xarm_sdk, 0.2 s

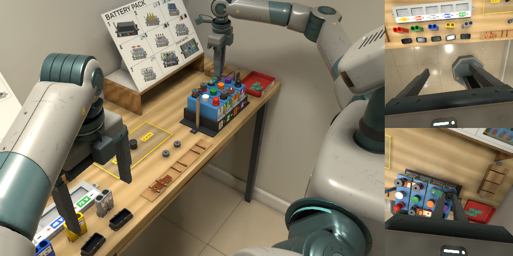R 626 -518 134, 0 0 -100, 8 -100 0, 22. L 451 287 292, 0 0 -100, 0 -100 0, 128. Base. Camera 81 565 803, 41 -67 -62, -85 -53 0
right.set_servo_cartesian([626.0, -517.7, 133.8, -179.9, 0.2, 4.7])
right.set_gripper_position(147)
left.set_servo_cartesian([451.3, 286.7, 291.8, 180.0, 0.1, 0.0])
left.set_gripper_position(850)
base.move(0.0, 0.0, 0.0)

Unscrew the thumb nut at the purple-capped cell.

right.set_servo_cartesian([626.1, -517.9, 134.4, -179.9, 0.3, 5.3])
right.set_gripper_position(0)
left.set_servo_cartesian([451.2, 286.7, 291.7, 179.9, 0.1, 0.0])
base.move(0.0, -0.2, 0.0)
